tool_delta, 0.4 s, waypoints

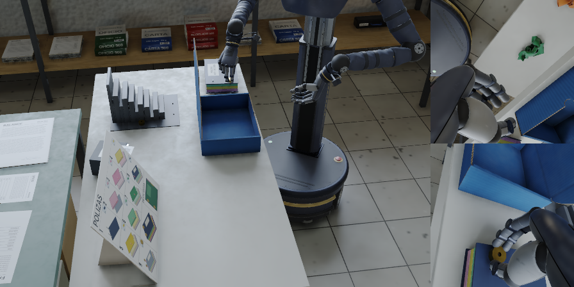R 52 1178 1959, -1 100 1, -33 1 -94, 18, tips 14 30 124, 24 61 126, 6 64 126, -10 43 56, -22 42 51. L 302 1130 1736, -97 21 9, -21 -98 2, 24, tips 15 -28 124, 21 -66 125, 4 -66 125, -12 -67 122, -28 -69 109. Base. Camera 2046, -1 62 78, 100 2 0

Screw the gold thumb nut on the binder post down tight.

R498499501500501483509t500494500i500505500m501505500r500500500l501499501 L500500500500500500501t500500500i500500500m500500500r500500500l500500500 B500500500
